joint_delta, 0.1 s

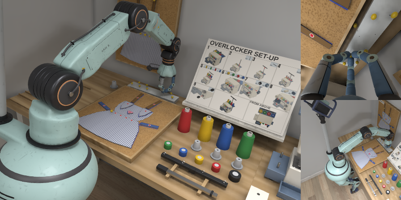R joints 6 50 65 1 56 -5, 613 -65 36, 0 0 -100, 100 -3 0, 4, tips 0 -10 145, 9 5 145, -8 5 145. Torso joints 262. Base. Camera -525 -574 668, 78 40 -49, 50 -86 9

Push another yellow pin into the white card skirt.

R500493499500508500499t500515491i481489487m519489487 B500500500
